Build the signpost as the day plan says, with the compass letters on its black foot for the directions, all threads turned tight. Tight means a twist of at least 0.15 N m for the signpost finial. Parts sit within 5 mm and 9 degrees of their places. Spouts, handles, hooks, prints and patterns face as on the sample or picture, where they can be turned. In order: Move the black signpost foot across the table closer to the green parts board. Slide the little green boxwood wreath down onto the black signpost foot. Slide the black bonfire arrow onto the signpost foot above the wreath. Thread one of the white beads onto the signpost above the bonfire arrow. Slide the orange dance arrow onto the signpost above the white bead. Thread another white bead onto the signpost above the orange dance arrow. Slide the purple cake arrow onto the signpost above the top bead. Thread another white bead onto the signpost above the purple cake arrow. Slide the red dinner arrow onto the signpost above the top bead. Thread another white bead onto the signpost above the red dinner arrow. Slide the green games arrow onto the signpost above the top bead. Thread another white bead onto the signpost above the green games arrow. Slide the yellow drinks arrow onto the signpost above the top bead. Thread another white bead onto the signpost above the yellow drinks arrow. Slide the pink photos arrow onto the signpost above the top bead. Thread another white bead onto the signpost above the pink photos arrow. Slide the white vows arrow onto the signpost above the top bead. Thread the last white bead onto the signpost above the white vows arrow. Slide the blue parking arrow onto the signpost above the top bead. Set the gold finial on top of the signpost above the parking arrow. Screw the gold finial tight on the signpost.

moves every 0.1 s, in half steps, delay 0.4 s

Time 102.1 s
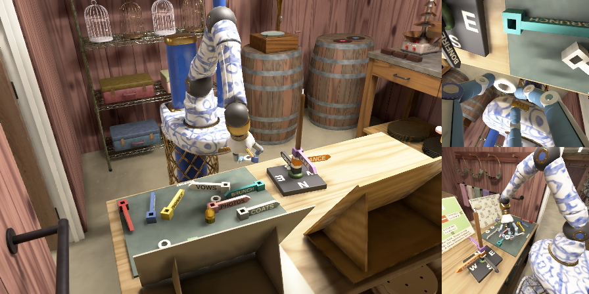C529 R516648511511587549401507510044t500458647i503505644m464520646e497539542

R537398504503510500500
R542402504502510499500
R545404504502512499500
R550406508502512499500
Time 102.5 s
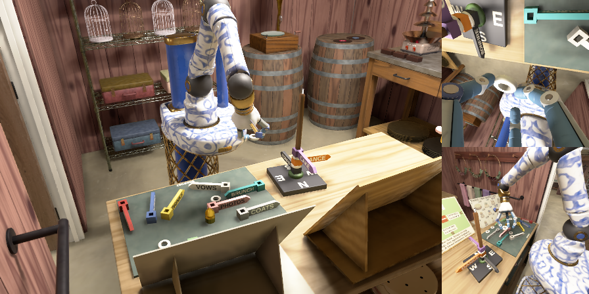C529 R522627512515587548402508517044t500458647i503505644m464520646e493533551

R556408508502510499500
R566414508503510500500
R574424509503510500500
R583440509502510499500
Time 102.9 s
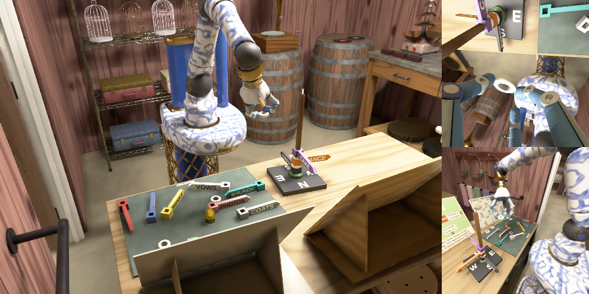C529 R530606513519587547403507525044t500458647i503505644m464520646e491530557

R589456510502510499500
R579482508500510500500
R559502503
R533504502500504497500
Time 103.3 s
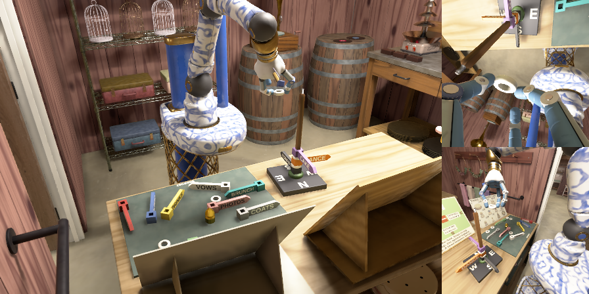C529 R544589515521586546405507531044t500458647i503505644m464520646e494531558

hold
R500500500
hold
R500504500
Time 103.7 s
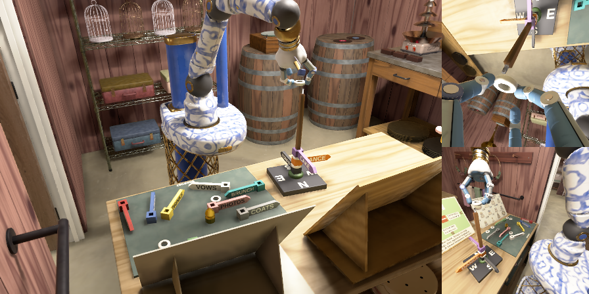C529 R559586516523586545407507536044t500458647i503505644m464520646e499533556

R500518500503500503500
R502532499504500507500
R503536497
R502530499
